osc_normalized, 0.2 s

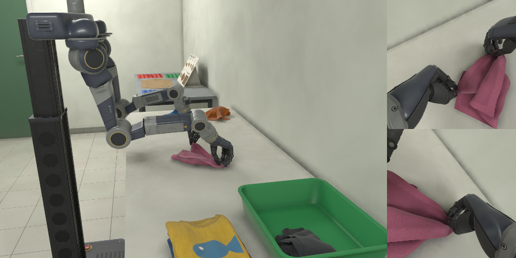R 557 -125 816, 2 1 -100, 92 40 2, 0, tips 16 41 122, 21 57 125, 4 56 124, -12 52 121, -27 54 109. L 475 47 856, -21 -27 -94, -96 -12 25, 0, tips 15 -37 125, 23 -51 126, 3 -47 125, -12 -47 121, -28 -49 109. Base. Camera 222 -1361 1377, 17 94 -31, 98 -18 -1

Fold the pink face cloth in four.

[0.003, -0.005, 0.052, 0.019, 0.024, -0.023, 1.00, 0.000, 0.000, 0.000, 0.000, 0.000, 0.000, 0.000, 0.000, 0.000, 0.000, 0.000, 0.000, 0.000, 0.000, 0.000, 0.000, 0.000, 0.000, 0.000, 0.000, 0.000, 1.00, 0.000, 0.000, 0.000, 0.000, 0.000, 0.000, 0.000, 0.000, 0.000, 0.000, 0.000, 0.000, 0.000, 0.000, 0.000, 0.000, 0.000, 0.000]
